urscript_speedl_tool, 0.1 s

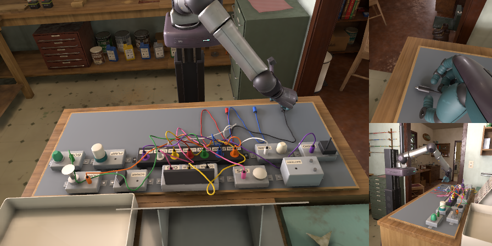R 353 737 894, -1 85 52, 98 10 -15, 12, tips 17 28 106, 18 66 108, 6 44 74, -10 40 66, -22 39 60. Base. Camera 1708, -4 68 73, 100 6 0

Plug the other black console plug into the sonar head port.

speedl(in_tool([-0.020, 0.009, 0.038, 0.00, 0.00, 0.00]), a=5)
rq_move(222)
set_thumb([0.000, 0.000, 0.000])
set_index([0.000, 0.000, 0.000])
set_middle([0.000, 0.000, 0.000])
set_ring([0.000, 0.000, 0.000])
set_little([0.000, 0.000, 0.000])
set_base([0.000, 0.000, 0.00])
